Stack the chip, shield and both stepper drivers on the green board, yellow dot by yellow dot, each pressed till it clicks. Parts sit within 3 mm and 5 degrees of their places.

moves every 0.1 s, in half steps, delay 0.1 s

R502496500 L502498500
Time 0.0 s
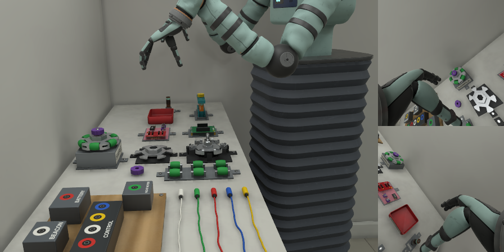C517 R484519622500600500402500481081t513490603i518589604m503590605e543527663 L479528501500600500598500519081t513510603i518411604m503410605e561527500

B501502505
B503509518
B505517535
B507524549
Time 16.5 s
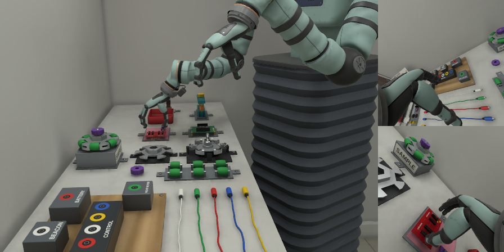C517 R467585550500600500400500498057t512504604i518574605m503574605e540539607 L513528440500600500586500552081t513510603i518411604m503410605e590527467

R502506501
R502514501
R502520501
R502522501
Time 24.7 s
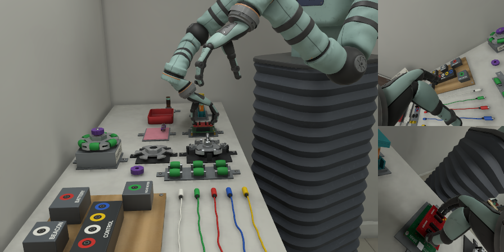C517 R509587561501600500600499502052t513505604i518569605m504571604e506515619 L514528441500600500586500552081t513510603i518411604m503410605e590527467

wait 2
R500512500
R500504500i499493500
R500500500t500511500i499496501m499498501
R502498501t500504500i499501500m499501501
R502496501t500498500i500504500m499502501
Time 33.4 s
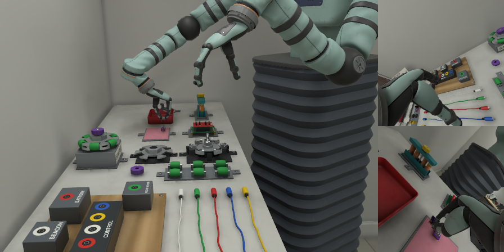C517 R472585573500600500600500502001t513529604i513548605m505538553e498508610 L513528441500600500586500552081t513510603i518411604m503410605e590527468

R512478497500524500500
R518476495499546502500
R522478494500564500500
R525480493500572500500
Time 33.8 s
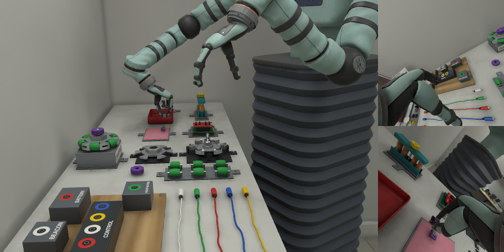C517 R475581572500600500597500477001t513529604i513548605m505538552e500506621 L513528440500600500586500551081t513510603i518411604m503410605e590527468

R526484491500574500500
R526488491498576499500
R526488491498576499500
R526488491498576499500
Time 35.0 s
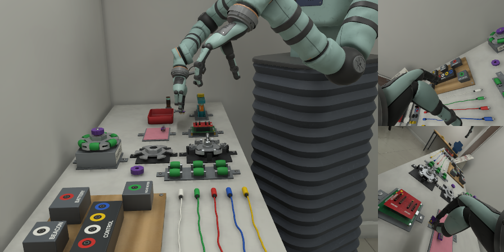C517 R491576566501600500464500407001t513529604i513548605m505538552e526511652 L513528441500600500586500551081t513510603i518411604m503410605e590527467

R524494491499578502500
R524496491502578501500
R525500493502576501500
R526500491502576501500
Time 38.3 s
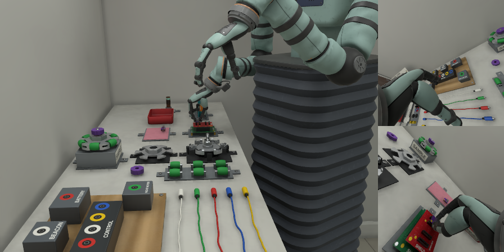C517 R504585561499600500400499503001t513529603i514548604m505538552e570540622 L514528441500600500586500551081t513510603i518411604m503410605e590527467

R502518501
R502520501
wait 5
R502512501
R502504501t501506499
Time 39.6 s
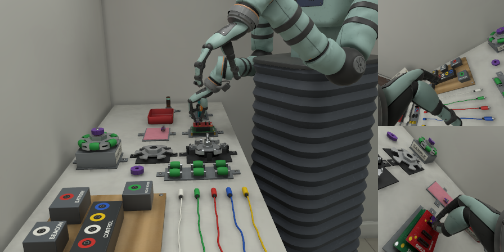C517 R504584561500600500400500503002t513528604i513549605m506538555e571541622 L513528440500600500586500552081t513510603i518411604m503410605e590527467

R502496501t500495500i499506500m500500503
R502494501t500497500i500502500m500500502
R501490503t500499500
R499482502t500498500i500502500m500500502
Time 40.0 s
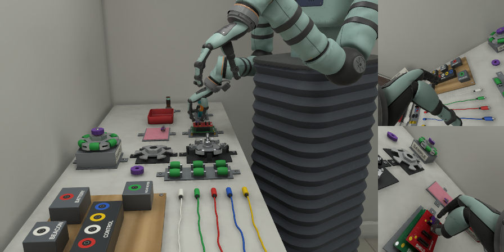C517 R504584561500600500400500503010t513523605i513555605m506537560e571541622 L513528440500600500586500552081t513510603i518411604m503410605e590527467

R483474504500498500500e485500500
R465470506t500499500i500501500m500500501e470502500
R440476509500498500500e451502496
R418486512500496500500
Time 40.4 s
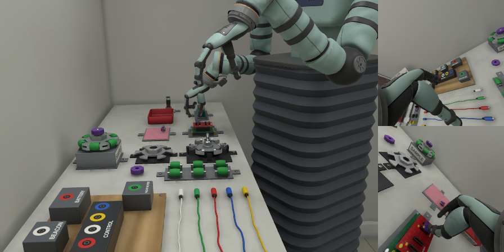C517 R498579562500600500400500502012t512522605i513557605m506537562e565541621 L514528440500600500586500551081t513510603i518411604m503410605e590527467

R409494515
R413504514500496500500
R427516512
R448522510499498502500
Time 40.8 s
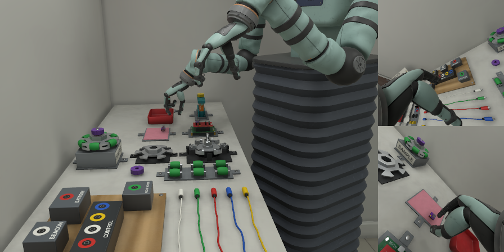C517 R479580565501600500400501499012t512522605i513557605m506537562e551540621 L513528440500600500586500551081t513510603i518411604m503410605e590527467

R469522506
R486520503
R497514501
R502506501e494498504
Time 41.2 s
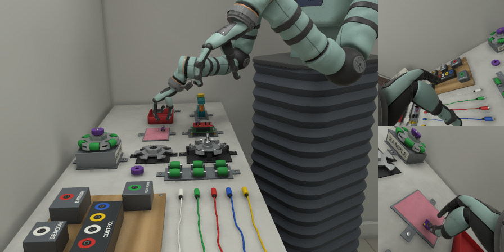C517 R472585566500600500400500498012t512522605i513557605m506537562e547539621 L513528441500600500586500552081t513510603i518411604m503410605e590527467

hold
hold
hold
R500506500
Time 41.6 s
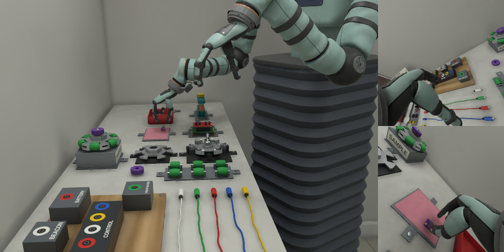C517 R472586566500600500400500498012t512522605i513557605m506537562e546539621 L513528441500600500586500552081t513510603i518411604m503410605e590527467

R500514500
R501520503
R501522503
R502516501
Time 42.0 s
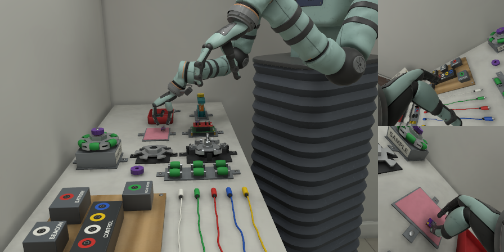C517 R472590566500600500400500498012t512522605i513557605m506537562e546539621 L513528440500600500586500552081t513510603i518411604m503410605e590527467

R502510501
R502504501
hold
hold
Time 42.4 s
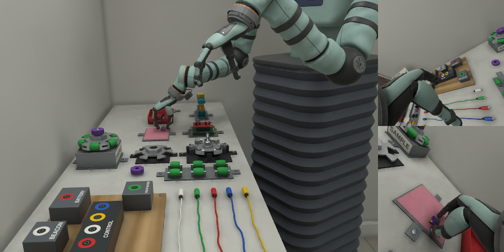C517 R472592566500600500400500498012t512522605i513557605m506537562e546539621 L513528441500600500586500552081t513510603i518411604m503410605e590527467

Rt500504500i500498500
Rt500506500i500496500
Ri500496500
Rt500505500i500495500
Rt500505500i500495500
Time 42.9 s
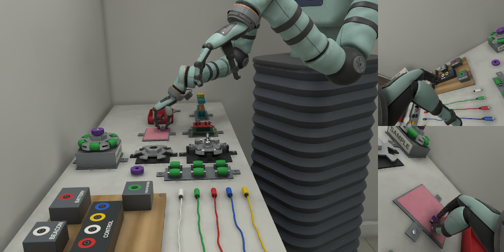C517 R472592566500600500400500498005t512527605i513553605m506537562e546539621 L513528441500600500586500552081t513510603i518411604m503410605e590527467

Rt500502499i500498499
Rt501506498i501495498m500500499
Ri501494498m500500497
Rt501507498i501494498
R502492501m500500497
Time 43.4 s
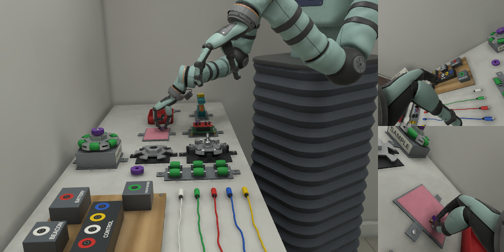C517 R472592566500600500400500498002t513529604i513551605m506537560e546539621 L513528441500600500586500552081t513510603i518411604m503410605e590527467

R502486501m500500497
R500478500t501506498i501494498
R500472500m500500497
R503472499
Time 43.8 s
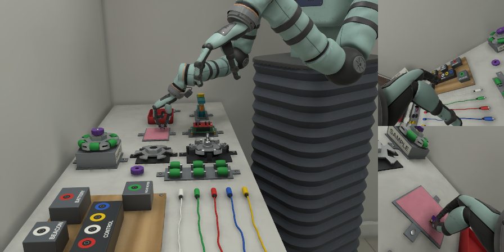C517 R472589566500600500400500498000t513531604i513550604m506537557e546539621 L513528440500600500586500552081t513510603i518411604m503410605e590527467

R502476501
R502484501t500506498m500500498
hold
hold
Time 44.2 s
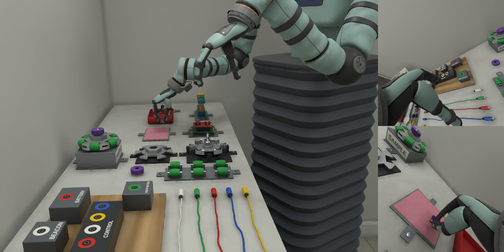C517 R472585566500600500400500498000t513531604i513550604m506537554e547539621 L513528441500600500586500552081t513510603i518411604m503410605e590527467

R513482499
R532468497m500501499e520502504
R569462493e546506505
R601462487e573510503
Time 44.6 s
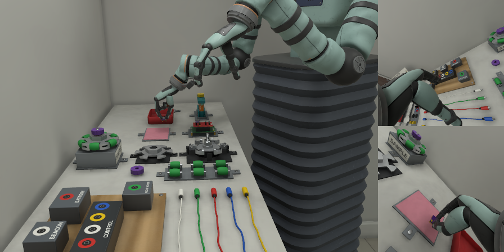C517 R477581565500600500400500498000t513531604i513550604m506538553e552540622 L513528441500600500586500552081t513510603i518411604m503410605e590527467

R617470486e587508501
R617480486e589502502
R606494487e577496503
R589508491e562492507
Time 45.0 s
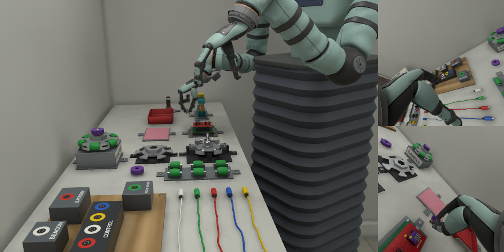C517 R501575562499600499400499498000t513531604i513550604m506538553e571540623 L514528440500600500586500552081t513510603i518411604m503410605e590527467

R560520493e538492508
R535528495e517496507
R516524498e505498504
R506514502e501500503
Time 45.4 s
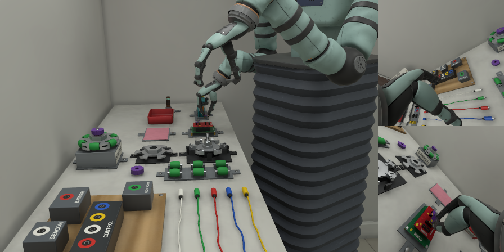C517 R513580561500600500400500498000t513531604i513550604m506538553e576539625 L513528440500600500586500552081t513510603i518411604m503410605e590527467

Re497500501
hold
hold
hold
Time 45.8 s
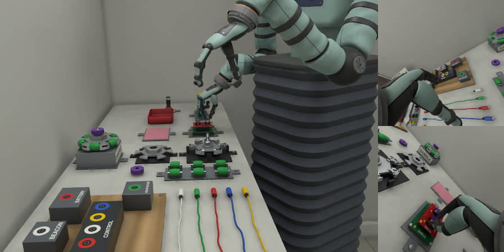C517 R513582561500600500400500498000t513531604i513550604m506538553e576539625 L513528440500600500586500552081t513510603i518411604m503410605e590527467

hold
R499498502500504500500
R499500502500508500500
R502502501
R502504501
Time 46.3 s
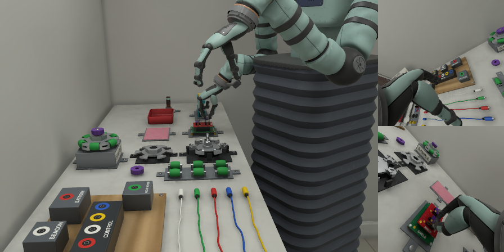C517 R513582561500600500400500502000t513531604i513550604m506538553e577539624 L513528440500600500586500552081t513510603i518411604m503410605e590527467

R501506503
R501506503
R502504501
R503504499
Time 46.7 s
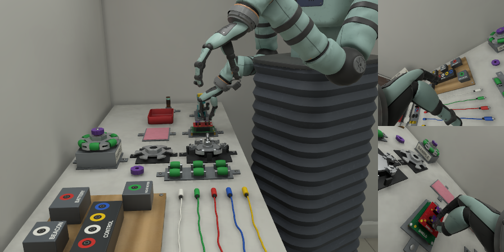C517 R513584561500600500400500502000t512531604i513549604m506538553e577539624 L513528441500600500586500551081t513510603i518411604m503410605e590527467

R501502498
hold
hold
R501504498
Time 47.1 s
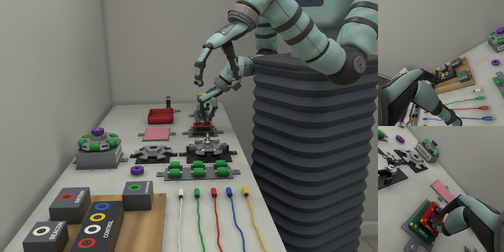C517 R512584561500600500400500502000t512531604i513549604m506538553e577539624 L514528440500600500586500552081t513510603i518411604m503410605e590527467

R502510501
R502514501
R502518501
R502520501
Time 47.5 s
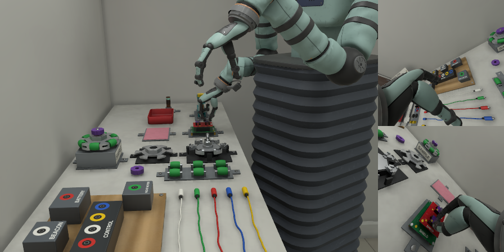C517 R512585561499600500400499502000t512530604i513549604m506538553e576539624 L514528441500600500586500551081t513510603i518411604m503410605e590527467

R502520501
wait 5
R502514501
R502506501t501505499i501497500
R502502501t500502500i500499500
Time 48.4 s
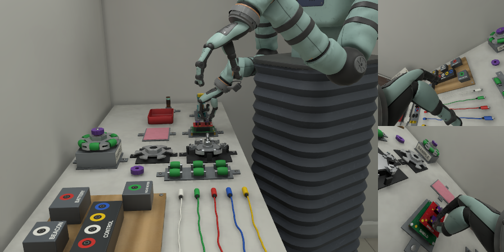C517 R512585561499600500400499502001t512530604i513549604m506538553e577539624 L514528441500600500586500552081t513510603i518411604m503410605e590527467

R502500501t500499500i500500499
R502498501t500498500i500501500
Ri500501500
R500496500
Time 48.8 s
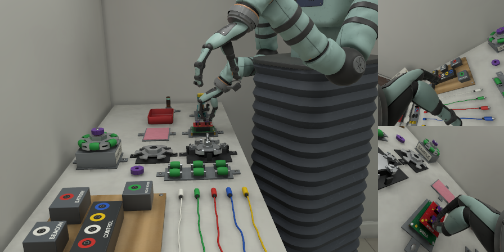C517 R513584561500600500400500502003t512529604i513550604m506538553e577539624 L513528440500600500586500552081t513510603i518411604m503410605e590527467

hold
R502490501
R502482501i500499500e497498503
R502468501i500498500e488498508
R502456501t500496500i500502500m500500502e486500507
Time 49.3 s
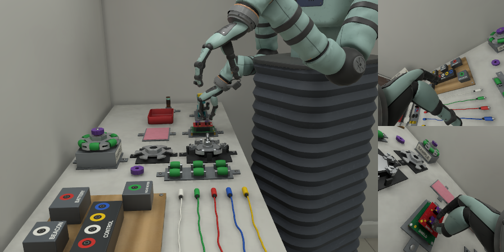C517 R513582561500600500400500502003t512528604i513550604m506538553e576539624 L513528440500600500586500551081t513510603i518411604m503410605e590527467

R502442501t500489500i499510501m500499505e495502496
R502432501t500484500i499517501m500499504e495504491
R502436501t500484500i499517501m499499505e491504492
R500448500m499500505e492504488
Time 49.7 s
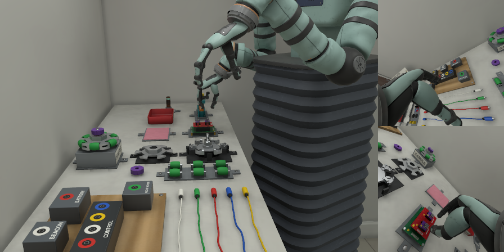C517 R513569561500600500400500502020t512517604i513562605m506537557e574540624 L513528440500600500586500552081t513510603i518411604m503410605e590527467

R500464500t500494500i500506500e493502491
R502478501m500500503e493502497
R501488503
hold
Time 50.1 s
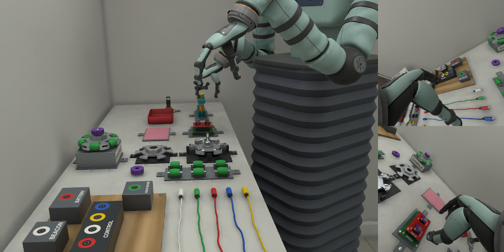C517 R513563561500600500400500502032t512509604i512570605m505537562e573540622 L513528440500600500586500551081t513510603i518411604m503410605e590527467

hold
hold
hold
hold
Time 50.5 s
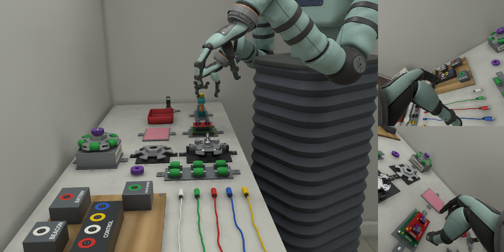C517 R512562561500600500400500502033t512508604i512570605m505537562e573540622 L513528440500600500586500552081t513510603i518411604m503410605e590527467

hold
hold
hold
hold
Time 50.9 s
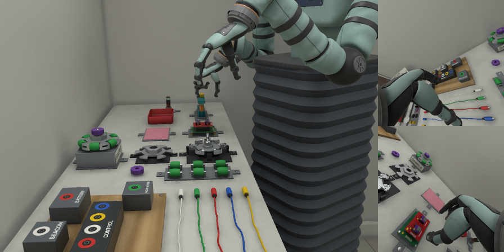C517 R512563561500600500400500502033t512508604i512570605m505537562e573540622 L513528440500600500586500552081t513510603i518411604m503410605e590527467

done
